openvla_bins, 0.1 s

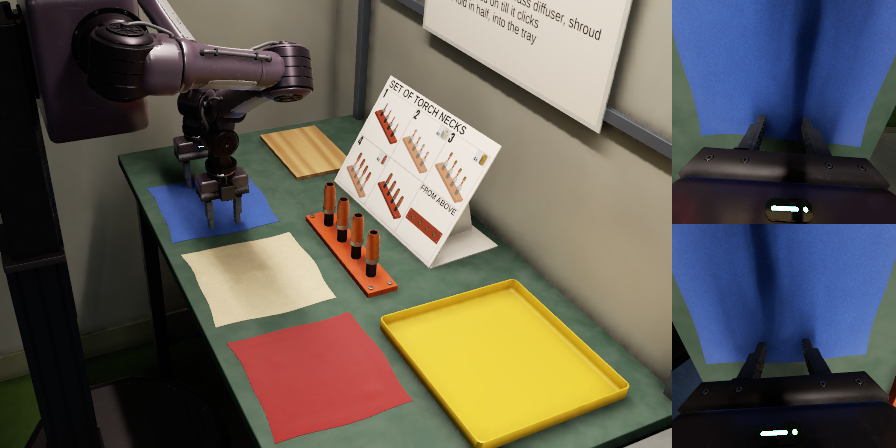R -257 -9 1749, -3 84 54, 91 -20 37, 51. L -338 -109 1901, -3 84 54, -91 20 -36, 51. Base. Camera 970, 3 -84 -54

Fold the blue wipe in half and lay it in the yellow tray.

128 128 128 128 128 128 119 128 129 129 128 128 128 118 128 128 128
